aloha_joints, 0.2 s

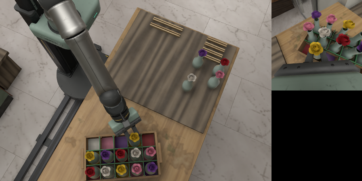R joints 40 36 6 101 15 2 -20, 597 -385 956, 57 -34 -75, -51 -86 0, 21. Torso joints 519. Base. Camera 665 -517 1946, -14 30 -94, 91 42 0
[0.704, 0.625, 0.106, 1.755, 0.257, 0.038, -0.355, 0.19, 0.519, 0.000, 0.000, 0.000]

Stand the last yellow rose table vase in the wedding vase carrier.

[0.710, 0.633, 0.113, 1.758, 0.256, 0.026, -0.356, 0.00, 0.519, 0.000, 0.000, 0.000]
